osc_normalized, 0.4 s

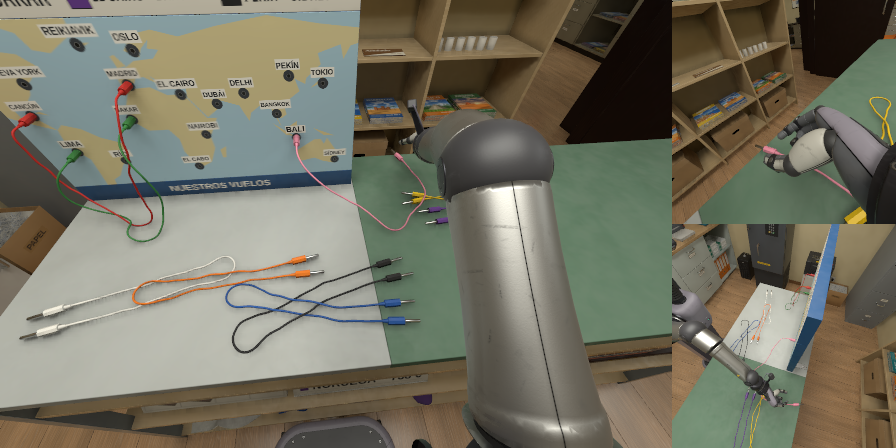R 736 -265 109, 75 38 -54, 38 -92 -12, 15, tips 12 19 104, 13 59 105, 5 36 62, -8 34 55. Base. Head -6 49. Camera 129 -9 490, 66 -7 -75, -10 -99 0

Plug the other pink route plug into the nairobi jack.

[0.126, -0.041, -0.261, -0.092, 0.009, -0.049, 0.62, 0.000, 0.000, 0.000, 0.000, 0.000, 0.000, 0.000, 0.000, 0.000, 0.000, 0.000, 0.000, 0.000, 0.000, 0.000, 0.000, 0.000]
